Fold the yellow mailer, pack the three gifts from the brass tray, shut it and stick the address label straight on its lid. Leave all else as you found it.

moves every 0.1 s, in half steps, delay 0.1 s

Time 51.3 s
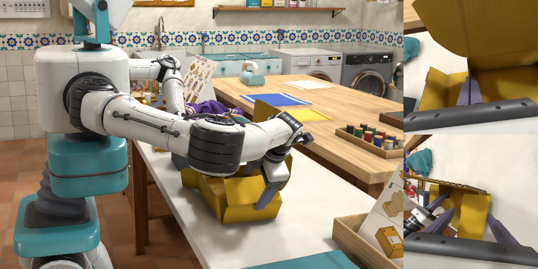C517 R534619526482577561522563426098e505556423 L525636581565573519529500404002e469556636

R496480518535500511500
R497482515530500509500e485518490
R498488510523500506500e490512494
R498494505514500504500
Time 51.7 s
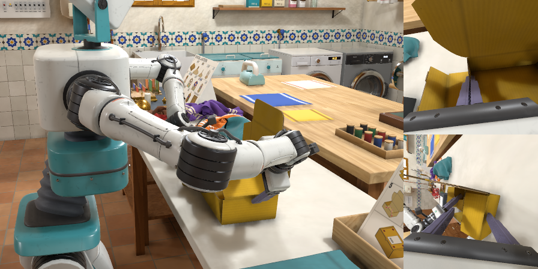C517 R533615529478559577516580443098e501561420 L525636581565573519529500404002e469556636

R499500503505500502500
hold
hold
R500500500500500500464
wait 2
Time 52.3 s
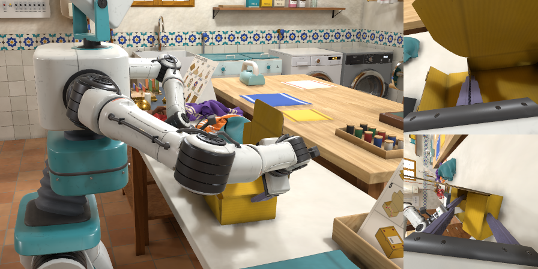C517 R533614529477556580516583446098e500562419 L525636581566573520528500404002e469556636

hold
R501500502
hold
R500500504500500500500
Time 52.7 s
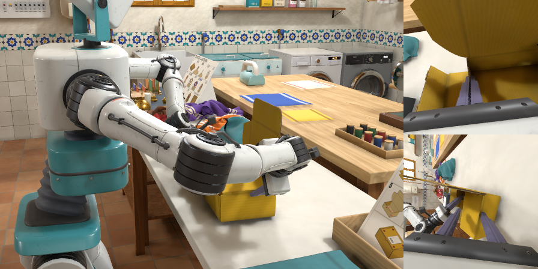C517 R533615529477556579516583446063e500562419 L525636581566573519529498404002e468556636

R497506504489500497500
R496514505478500493500
R496518502474502494500
R498520501474502494500
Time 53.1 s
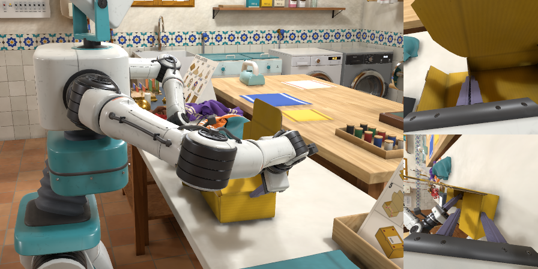C517 R532616529479564574517577439062e502560420 L525636581566573519529499404002e469556636

R497522499473502492500
R496522497471502493493
R496524500467500493500
R494528501465500494489
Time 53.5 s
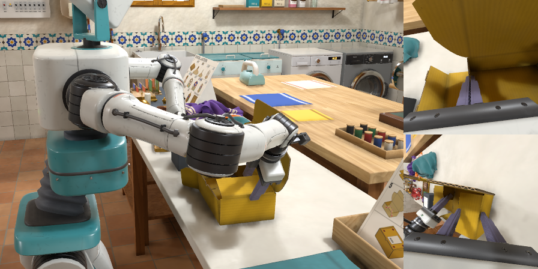C517 R532619529485579560520562424061e505555424 L525636581566573520528500404002e469556636

R496532500464500492500e534474550 Le500500500
R496528500464500492496
R496532497462498493500
R500526500467500493492
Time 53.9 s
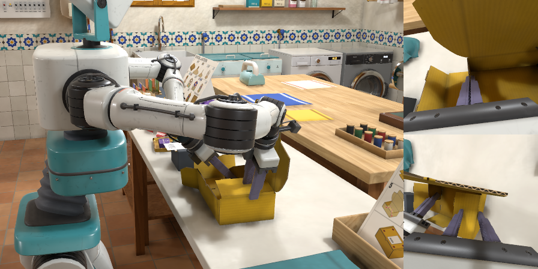C517 R532623529491593536524538410045e512549434 L525636581566573520529500404002e469556635

R501522497466500491500
R500522500466500491490
R503524496471500493500
R501526497478498493490
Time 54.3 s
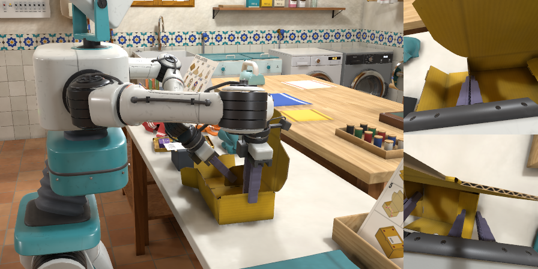C517 R532627528498599510525511404029e518545449 L525636582565573520529500404002e469556635

R502528495487498498500
R500530496496498502490
R500532491501500502486
R502534490
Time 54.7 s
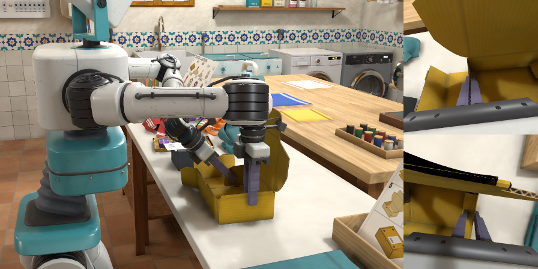C517 R532630527501600500525500403020e520545455 L525636582565573520529500404002e469556636

R502534487
R502530490
R502526490
hold
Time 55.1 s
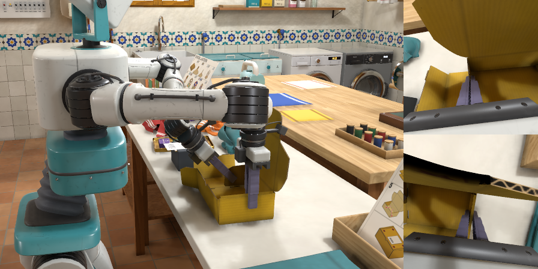C517 R533632525501600500525500403010e520546454 L525636582565573520529500404002e469556635

hold
hold
R499516494
hold
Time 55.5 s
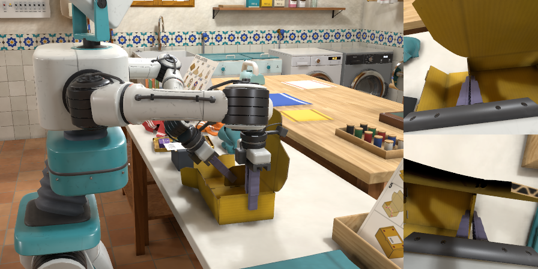C517 R533633525501600501525501403009e520546453 L525636582565573520529500404002e469556635

hold
hold
hold
L500504496499502503524
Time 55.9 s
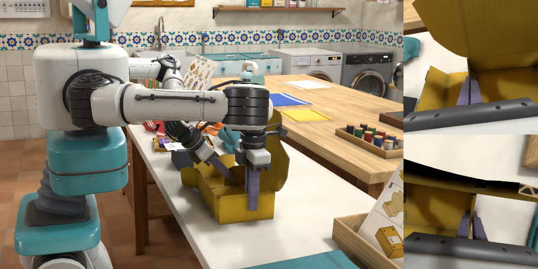C517 R533633525501600501525501403009e520546453 L525636582565573520529500404002e469556635

hold
hold
hold
hold
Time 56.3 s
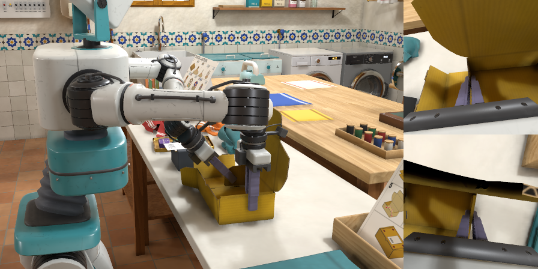C517 R533633525501600501525500403009e520546453 L525636581565573520529500404017e469556635

hold
hold
L502500499
hold
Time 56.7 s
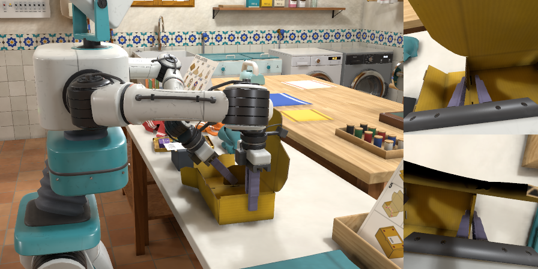C517 R533633525501600501525500403009e520546453 L525636581565574519528500404026e469556635

hold
L500494500
L496462500
L489428497500500500474
L486412482497504499500
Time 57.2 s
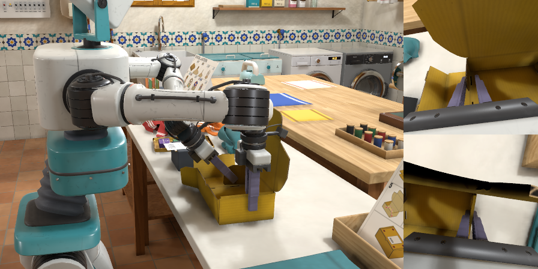C517 R533634525501600500525500403009e520546453 L525633581565574519528500404026e469554636

L487416464497508499500
L490446430495516498500
L493478397490524498500
L494492383489528497500
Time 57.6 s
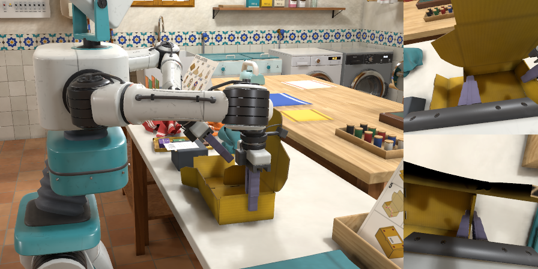C517 R533634525501600500525500403009e520547453 L522616573567573513521497402000e469545636

L494494383489528497500
L494496383489528497500
L495498385490526498500
L502504393493520499500
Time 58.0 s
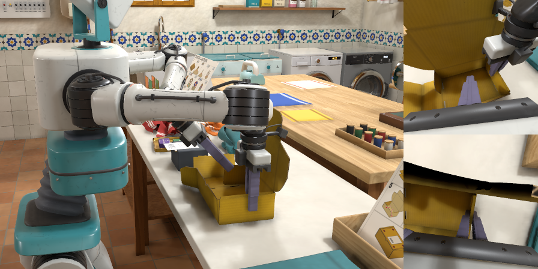C517 R533634525501600500525500403009e520547453 L521615550569573495504490401000e477547625

L511514406495512498500
L514516424
L511518444
L507522471
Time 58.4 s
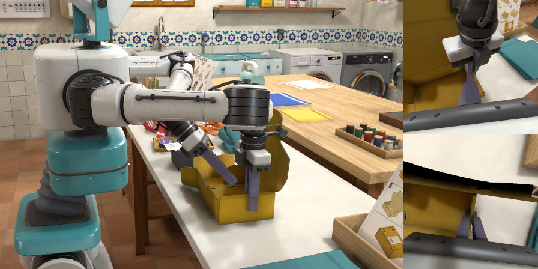C517 R533634525501600500525500403009e520547453 L522617527568571484491486401000e483551610

L502526492500502500500
L500526500
L501524502
L501530502
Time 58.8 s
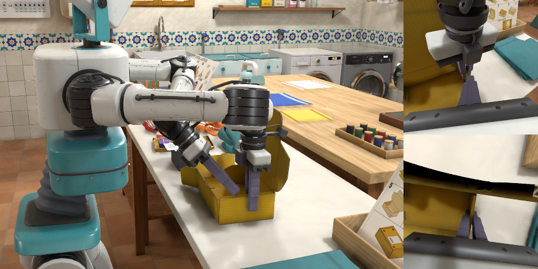C517 R533634525501600500525500403009e520547453 L523621523569571483490486402000e484554606

L501534502
L501534502
L501536502
hold
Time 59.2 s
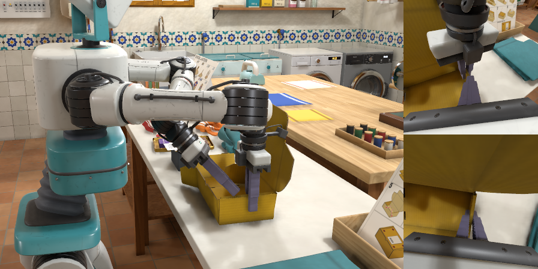C517 R533634525501600501525500403009e520547453 L523621523570569482490485402000e484554606

hold
L502536504502500508500
L502538504
L502540504
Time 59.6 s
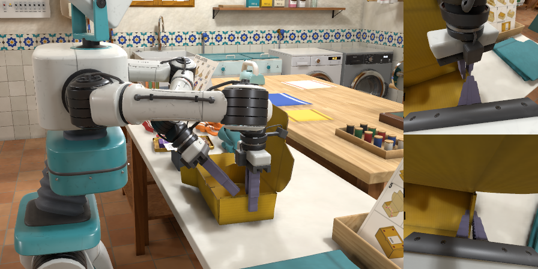C517 R533634525501600501525501403009e520547453 L523621523570569482490485402000e484555607

hold
hold
hold
L502542504
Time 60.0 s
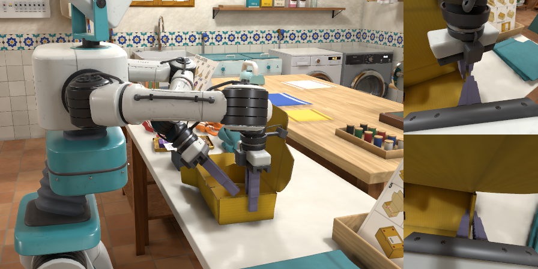C517 R533634525501600501525501403009e520547453 L523621523571569482490484402000e484555607

hold
hold
hold
hold
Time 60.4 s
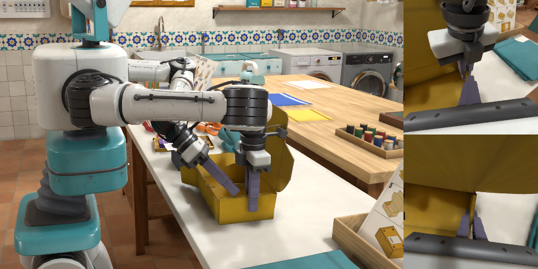C517 R533634525501600501525501403009e520547453 L523621522571568482490484402000e484555607

hold
hold
hold
hold
